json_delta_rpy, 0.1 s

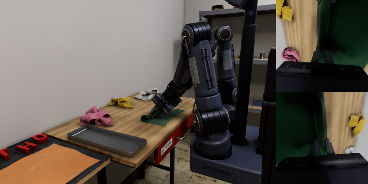R 412 -80 824, 65 0 -76, 76 0 65, 21. L 409 49 823, 65 -1 -76, -76 0 -65, 13. Base. Camera -106 1013 1219, 52 -82 -24, -85 -53 -3

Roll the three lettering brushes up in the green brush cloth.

{"right": {"position": {"x": -0.3, "y": 0.1, "z": 0.3}, "grip": 0.21}, "left": {"grip": 0.26}}
